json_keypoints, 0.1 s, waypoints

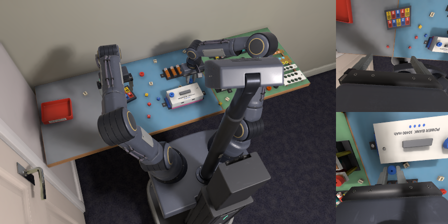R 447 -121 57, 0 0 -100, 0 100 0, 23. L 369 268 237, 0 0 -100, 0 -100 0, 110. Base. Camera -326 335 1202, 47 -21 -86, -35 -94 4
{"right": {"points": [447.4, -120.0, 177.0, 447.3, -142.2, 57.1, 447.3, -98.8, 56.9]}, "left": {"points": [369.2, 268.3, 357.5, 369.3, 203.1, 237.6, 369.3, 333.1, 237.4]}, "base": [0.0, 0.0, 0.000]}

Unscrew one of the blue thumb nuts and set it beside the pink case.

{"right": {"points": [447.0, -120.4, 155.6, 447.6, -135.7, 35.6, 447.3, -105.3, 35.5]}, "left": {"points": [369.5, 267.8, 357.3, 369.3, 202.9, 237.3, 369.3, 332.9, 237.4]}, "base": [-0.1, 0.0, 0.000]}
